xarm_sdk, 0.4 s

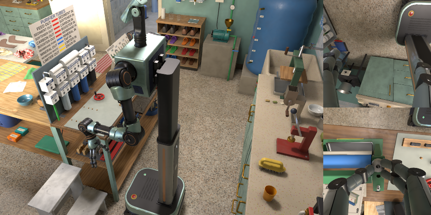R 417 -646 236, 0 0 -100, -13 99 0, 10, tips 0 -14 144, 12 14 145, -12 13 146. L 224 311 77, -36 17 -92, -5 -99 -16, 126, tips 0 75 145, 12 -74 147, -12 -74 147. Base. Camera -485 1157 1293, 27 -74 -62, -94 -34 -1
right.set_servo_cartesian([416.9, -645.7, 235.5, 179.8, -0.1, -172.4])
right.set_gripper_position(67)
right.move_thumb(0.0, -13.5, 144.0)
right.move_index(11.5, 13.8, 145.5)
right.move_middle(-11.5, 13.2, 145.7)
left.set_servo_cartesian([223.6, 311.2, 76.9, -170.1, 21.5, 0.6])
left.set_gripper_position(850)
left.move_thumb(0.0, 75.1, 145.4)
left.move_index(11.5, -74.1, 146.5)
left.move_middle(-11.5, -74.1, 146.5)
base.move(0.0, 0.0, 0.0)

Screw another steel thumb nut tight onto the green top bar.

right.set_servo_cartesian([418.2, -644.1, 227.9, 180.1, -0.3, -129.5])
right.set_gripper_position(117)
right.move_thumb(0.0, -17.4, 145.5)
right.move_index(11.5, 16.9, 146.7)
right.move_middle(-11.5, 16.8, 146.7)
left.set_servo_cartesian([223.4, 312.1, 76.7, -170.2, 21.5, 0.6])
